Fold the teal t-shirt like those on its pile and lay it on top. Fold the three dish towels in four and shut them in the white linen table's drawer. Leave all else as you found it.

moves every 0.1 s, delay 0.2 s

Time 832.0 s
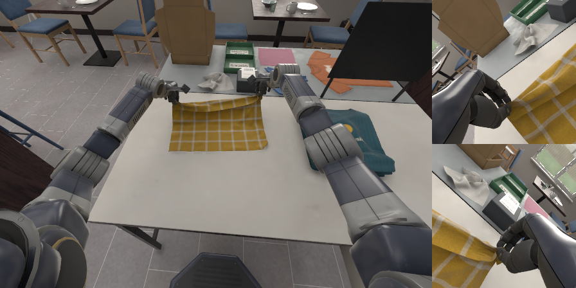C553 R548628420498599517489483598000t515544621i521556625m504557624r487553622l472555609e564581308 L454629408501599517493517402000t516456622i520442625m504443625r488447622l473445609e418596303 E505552

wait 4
R500499494 L500499497
R501499490499500500500 L500500495499500500500
R501500485 L501501492498500500500
R501500482498500500500 L501501490498500500500
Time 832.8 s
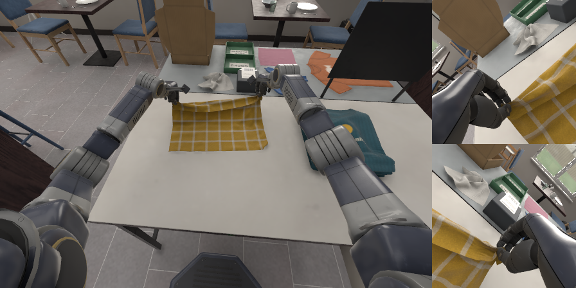C553 R548628419499599517489483598000t515544621i521556625m504557624r487553622l472555609e565582307 L454629407501599517493517402000t516456622i520442625m504443625r488447622l473445609e418597302 E505552

R501501481498500500500 L500501489498500501500
R501501482498500500500 L500502489498500501500
R501502482497500500500 L500502489498500500500
R501502483497500500500 L500502490498500500500
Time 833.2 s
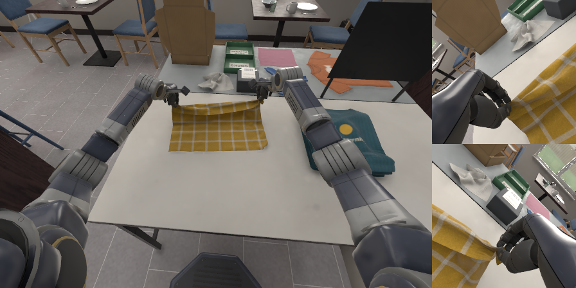C553 R549628413499599515489485598000t515544621i521556625m504557624r487553622l472555609e571589303 L454630404500599514493514401000t516456622i520442625m504443625r488447622l473445609e417598301 E505552

R501503483498500500500 L500503489498500500500
R501503482498500500500 L500503488497500500500
R501503482498500500500 L501502488
R501503483498500500500e508506494 L501503488498500500500
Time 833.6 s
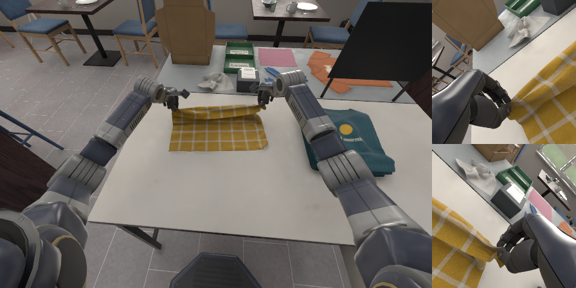C553 R549630404499599511489489599000t515544621i521556625m504557624r487553622l472555609e576594300 L454632399500599510493510401000t516456622i520442625m504443625r488447622l473445609e416600299 E505552

R500504483497500500500 L501504488498500500500
R500504483 L500504488498500500500
R501506483498500499500 L500504488498500501500
R501506484498500499500 L501504488498500501500
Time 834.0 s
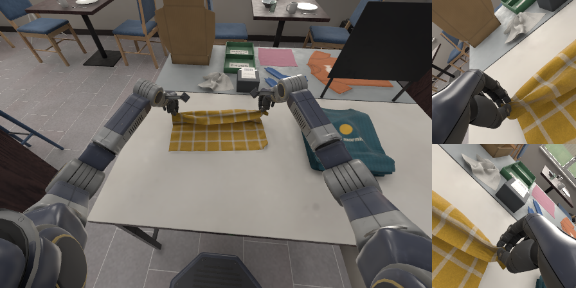C553 R549631398499600508490492599000t515544621i521556625m504557624r487553622l472555609e579598296 L455633395500600508493508401000t516456622i520442625m504443625r488447622l473445609e415602297 E505552

R501506484497500500500 L501505487497500500500e497502497
R501506485497500500500 L501505488497500500500e496501497
R500507485497500500500 L500505489497500500500
R500508485497500500500 L500507488497500500500
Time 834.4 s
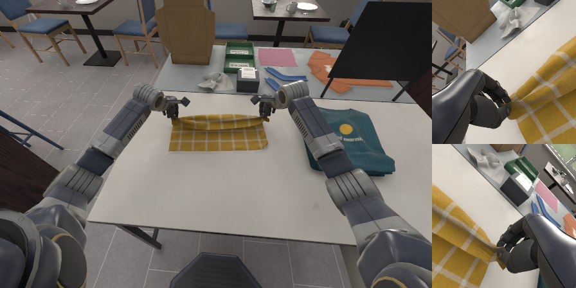C553 R550634390500600504490496599000t515544621i521556625m504557624r487553622l472555609e581602292 L455636389500600504493504400000t516456622i520442625m504443625r488447622l473445609e414603295 E505552

R500510486496499500500 L500508488496500500500
R501510487496499499500 L500508489496500501500
R501511487496500499500 L501509490496500501500
R501512488496501500500 L501510490496500500500
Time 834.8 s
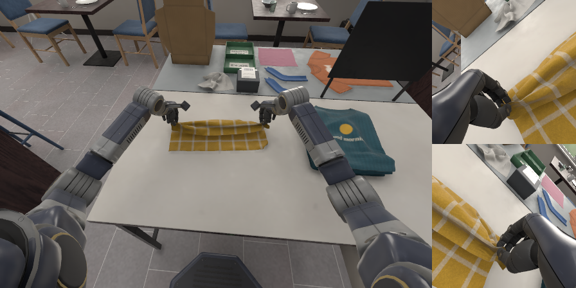C553 R550638384500600499489501599000t515544621i521556625m504557624r487553622l472555609e582606289 L455639384500600498493498400000t516456622i520442625m504443625r488447622l473445609e413605293 E505552

R501512489496500500500 L500511490496500500500
R500512490496500499500 L500511491496500500500
R500510493496500499500 L501509493497500500500
R500508495 L501507495498501500500
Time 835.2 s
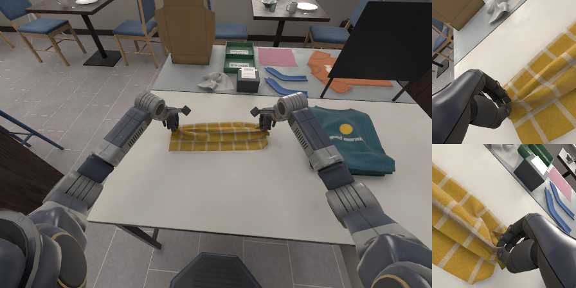C553 R550644379501600493489507599000t515544621i521556625m504557624r487553622l472555609e582608286 L455644380499600492494492401000t516456622i520442625m504443625r488447622l473445609e413607292 E505552

R500504497499500500500
hold
hold
hold
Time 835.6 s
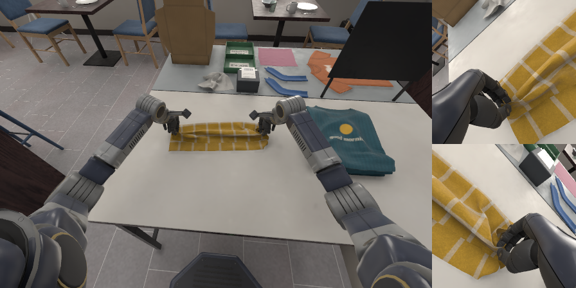C553 R550647378502599490489511599000t515544621i521556625m504557624r487553622l472555609e582609286 L455647378499599490493490401000t516456622i520442625m504443625r488447622l473445609e414608291 E505552

hold
R500499500
R500499501
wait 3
R501496499499500500500 L500496499498500501500
